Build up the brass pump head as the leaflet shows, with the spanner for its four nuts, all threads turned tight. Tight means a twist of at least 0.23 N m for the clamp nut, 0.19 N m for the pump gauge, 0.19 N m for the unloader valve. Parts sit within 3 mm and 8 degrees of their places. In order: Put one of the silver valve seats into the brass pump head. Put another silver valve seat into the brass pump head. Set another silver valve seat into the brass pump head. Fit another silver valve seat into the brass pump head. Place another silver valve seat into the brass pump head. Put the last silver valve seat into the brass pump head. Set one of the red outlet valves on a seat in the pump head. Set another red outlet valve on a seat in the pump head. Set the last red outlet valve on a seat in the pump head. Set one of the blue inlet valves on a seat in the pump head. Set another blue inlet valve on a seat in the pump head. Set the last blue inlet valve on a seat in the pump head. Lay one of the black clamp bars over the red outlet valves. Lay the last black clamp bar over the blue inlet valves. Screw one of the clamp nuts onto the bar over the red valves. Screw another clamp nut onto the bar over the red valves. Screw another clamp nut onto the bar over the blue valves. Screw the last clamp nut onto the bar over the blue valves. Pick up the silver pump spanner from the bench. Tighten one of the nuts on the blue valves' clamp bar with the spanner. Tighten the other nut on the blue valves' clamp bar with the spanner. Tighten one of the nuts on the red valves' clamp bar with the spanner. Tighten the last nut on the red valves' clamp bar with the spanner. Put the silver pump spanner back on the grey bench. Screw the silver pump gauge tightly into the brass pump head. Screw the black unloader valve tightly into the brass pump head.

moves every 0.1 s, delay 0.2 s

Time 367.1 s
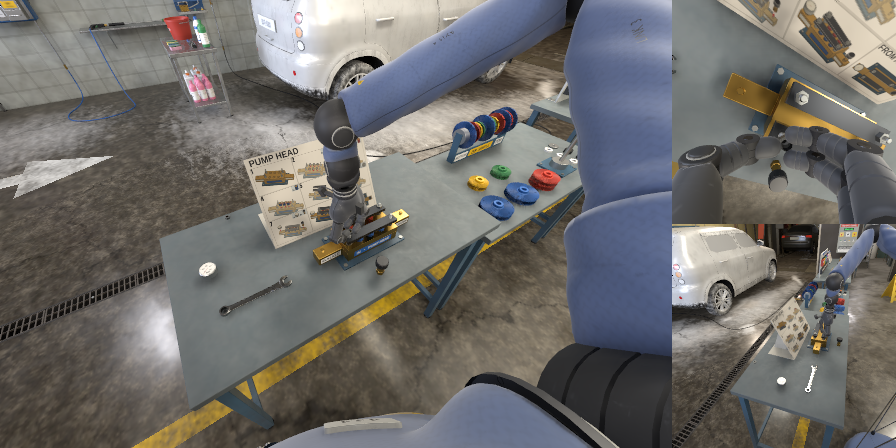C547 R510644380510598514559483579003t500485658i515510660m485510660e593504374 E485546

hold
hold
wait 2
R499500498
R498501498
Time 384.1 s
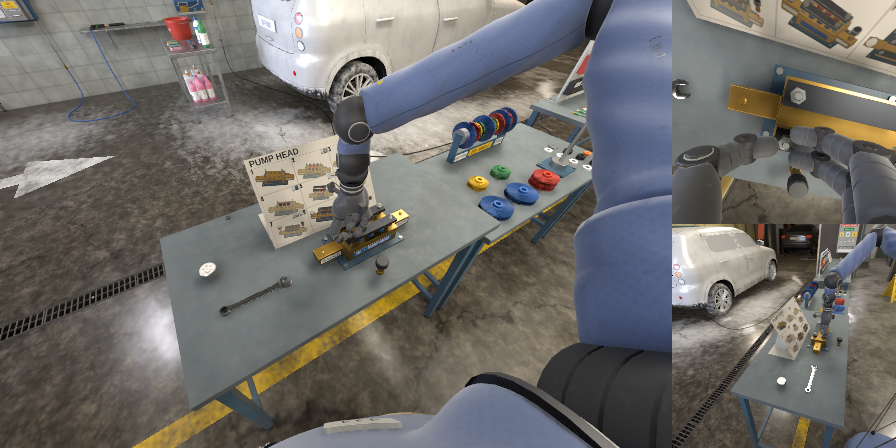C547 R510648380500600500570500571009t500484659i515515661m485515661e604509372 E485546

Ri500494500m500499500
Rt500501498i500499499m500498498
R499499498500509500500t500504498i500499498m500498498
R499499498500523500500
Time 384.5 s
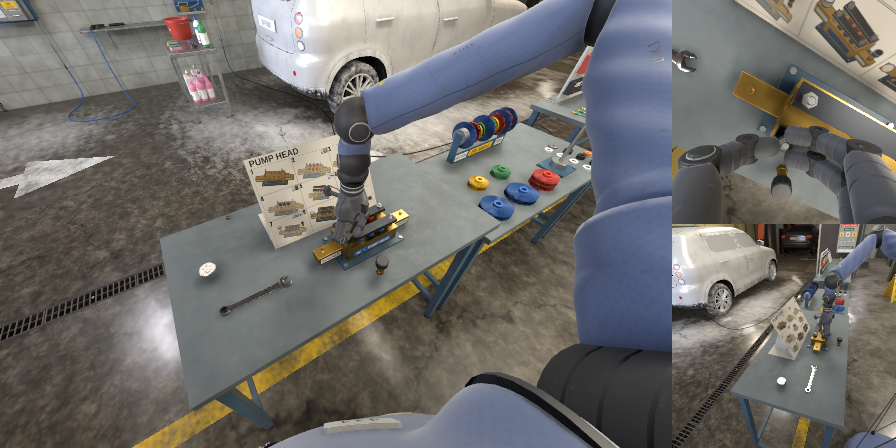C547 R510648380500600500556500583004t500484659i515510661m485511661e605511372 E485546

R499499499500537500500t500505498i500497498m500496498
R499499499500545500500m500495498e504509501
R499499499500549500500t500505498i500496498m500494498
R499499499500550500500m500494497
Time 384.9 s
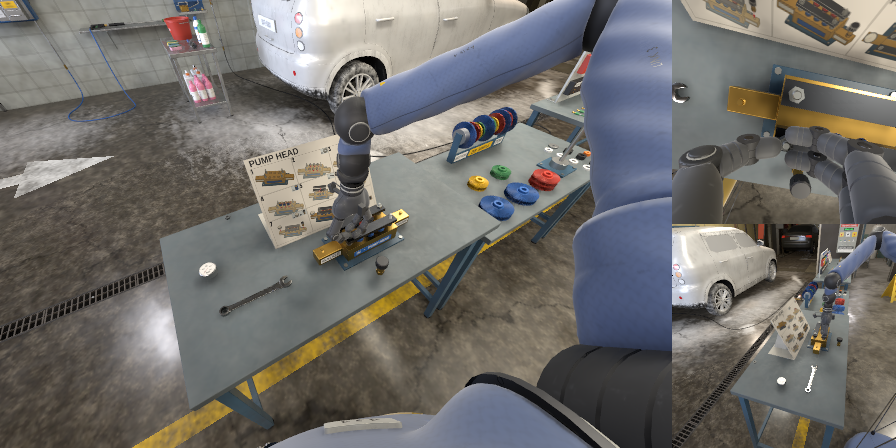C547 R510648380500600500583500556003t500486658i515511660m485512660e606513373 E485546

R499499499500551500500i500495498e504509501
R499499499500551500500t500506497i500495497
R499499499500550500500
R499499499500550500500m500493497e503510501
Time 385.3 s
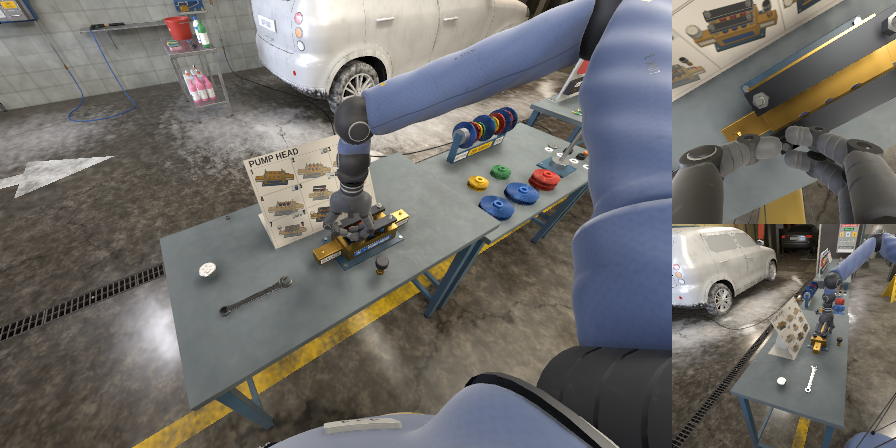C547 R510648380500600500599500488003t500486658i515511660m485512661e608516373 E485546

R500499499500550500500
R499499498499550500500e504508500
R499499498499549500500e502506500
R499499498500548500500e500498499
